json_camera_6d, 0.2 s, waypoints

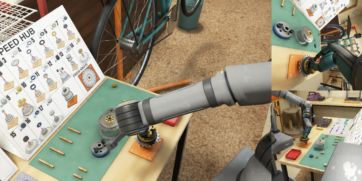R 16 108 823, 35 61 71, -29 -65 70, 7, tips 13 26 104, 13 54 105, 5 37 62. Camera 722, 1 -74 -68
{"arm": {"position": [0.016, 0.108, 0.823], "rotation": [-0.889, 0.455, 0.055, -0.291, -0.652, 0.700], "gripper": 0.007, "thumb": [0.013, 0.026, 0.104], "index": [0.013, 0.054, 0.105], "middle": [0.005, 0.037, 0.062]}}

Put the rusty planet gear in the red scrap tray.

{"arm": {"position": [0.016, 0.109, 0.825], "rotation": [-0.889, 0.454, 0.052, -0.292, -0.653, 0.699], "gripper": 0.002, "thumb": [0.013, 0.030, 0.104], "index": [0.013, 0.050, 0.105], "middle": [0.005, 0.037, 0.063]}}
